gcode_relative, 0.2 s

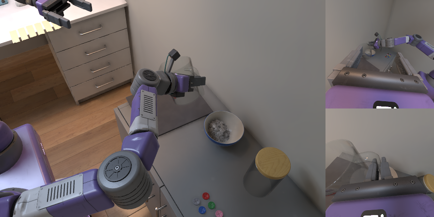R 703 -30 1050, 90 0 -43, 23 -84 49, 13. L 429 277 1217, 51 -86 -7, -86 -51 2, 94. Camera 289 -500 1723, 30 52 -80, 86 -50 0

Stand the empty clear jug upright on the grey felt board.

T1 G91 G1 X-5.3 Y10.5 Z-15.3 A8.0 B1.9 C-0.1 S0.3
